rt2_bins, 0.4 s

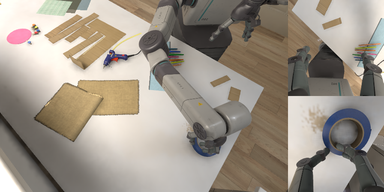R 806 -248 36, 10 -2 -99, 50 86 3, 23, tips 0 -25 145, 12 9 147, -12 23 142. L 407 -70 205, 0 0 -100, 0 -100 0, 126, tips 0 75 145, 12 -74 147, -12 -74 147. Camera 909 -491 645, -48 7 -87, 9 100 3

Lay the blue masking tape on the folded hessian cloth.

0 128 128 132 128 128 128 223 128 132 126 128 127 127 128 125 128 128 128 128 128 128 128 0 128 128 128 128 128 128 128 128 128
